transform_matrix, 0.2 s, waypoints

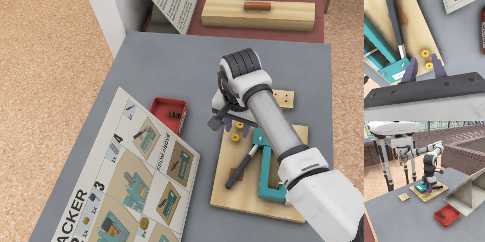R 726 -17 67, 1 0 -100, 99 -14 1, 34. Base. Camera 640 393 741, 28 -49 -83, -94 -33 -13
matrix: 0.143 0.990 0.009 0.726 0.990 -0.143 -0.002 -0.017 -0.001 0.009 -1.000 0.067; gripper: 0.034
base: 0.000 0.000 0.000

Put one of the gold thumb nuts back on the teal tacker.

matrix: 0.110 0.994 0.011 0.729 0.994 -0.110 -0.001 -0.016 0.001 0.011 -1.000 0.060
